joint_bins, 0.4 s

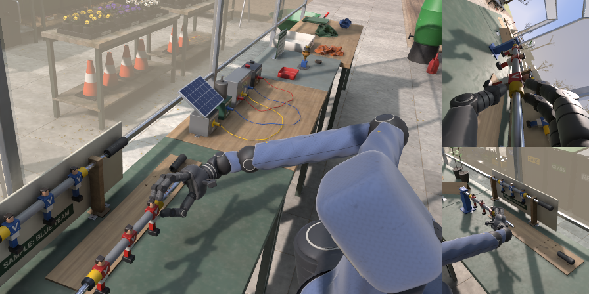R joints 75 121 -98 119 4 53 97, 466 -591 991, 61 78 -14, 40 -15 90, 33, tips 0 -28 177, 15 28 178, -15 27 178. Torso joints 561. Base. Camera 309 392 1739, 0 -88 -48, -99 -6 10

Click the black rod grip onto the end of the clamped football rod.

107 141 164 120 99 142 138 74 128 128 128 128 128 128 128 128 128 128 128 128 128
